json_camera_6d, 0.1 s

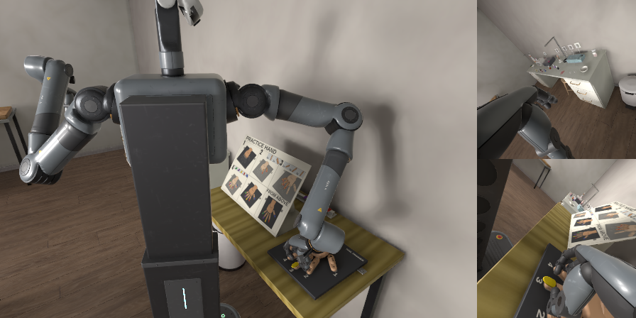R 201 352 882, 6 89 46, -43 -39 81, 12, tips 17 26 108, 26 65 109, 6 44 68, -13 41 61. L -663 -178 1049, 0 91 41, 10 41 -91, 96, tips 17 13 122, 29 -106 123, 6 -107 125, -18 -107 121. Base. Camera 716, 0 -91 -42
{"right": {"position": [0.201, 0.352, 0.882], "rotation": [-0.900, 0.248, -0.360, -0.432, -0.388, 0.814], "gripper": 0.012, "thumb": [0.017, 0.026, 0.108], "index": [0.026, 0.065, 0.109], "middle": [0.006, 0.044, 0.068], "ring": [-0.013, 0.041, 0.061]}, "left": {"position": [-0.663, -0.178, 1.049], "rotation": [0.995, -0.039, 0.092, 0.100, 0.413, -0.905], "gripper": 0.096, "thumb": [0.017, 0.013, 0.122], "index": [0.029, -0.106, 0.123], "middle": [0.006, -0.107, 0.125], "ring": [-0.018, -0.107, 0.121]}, "base": [0.000, 0.000, 0.000]}

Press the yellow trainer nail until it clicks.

{"right": {"position": [0.201, 0.351, 0.881], "rotation": [-0.900, 0.247, -0.360, -0.432, -0.388, 0.814], "gripper": 0.012, "thumb": [0.018, 0.026, 0.107], "index": [0.026, 0.067, 0.109], "middle": [0.006, 0.044, 0.074], "ring": [-0.013, 0.040, 0.065]}, "left": {"position": [-0.663, -0.178, 1.049], "rotation": [0.995, -0.039, 0.092, 0.100, 0.413, -0.905], "gripper": 0.096, "thumb": [0.017, 0.013, 0.122], "index": [0.029, -0.106, 0.123], "middle": [0.006, -0.107, 0.125], "ring": [-0.018, -0.107, 0.121]}, "base": [0.000, 0.000, 0.000]}
